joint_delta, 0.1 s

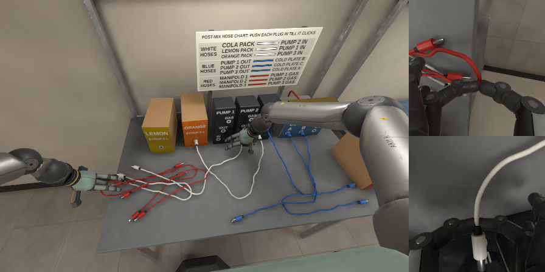R joints 84 37 -121 71 -38 4 44, 664 -274 38, 26 16 -95, 7 98 18, 0, tips 0 -9 127, 23 77 145, 0 8 129, -23 77 145. L joints 83 68 -115 97 -45 0 27, 502 393 50, 17 -19 -97, 0 98 -20, 0, tips 0 11 131, 23 -78 145, 0 -3 133, -23 -78 145. Torso joints 816. Base. Camera 135 -9 741, 66 -9 -75, -13 -99 0

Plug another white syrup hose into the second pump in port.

R494515515554477438572500t500518487i500500500m500471476r500500500 Lt500477480i500500500m500532467r500499500 B500500500
